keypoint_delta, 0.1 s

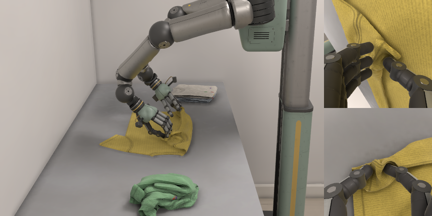R 64 726 2035, 69 70 -21, -18 -12 -98, 15, tips 0 -17 145, 23 101 131, 0 16 146, -23 102 129. L -10 724 1736, 67 74 -3, -67 62 42, 15, tips 0 17 145, 23 -15 147, 0 -16 146, -23 -15 146. Base. Camera 763, -1 33 94, 100 3 0

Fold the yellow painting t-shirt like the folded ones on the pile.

R499498500502501504500500495t500497500i500502498m500502500r500500500 L498499500497503502504496497t500504500i500496500m500498500r500496500 B500500500
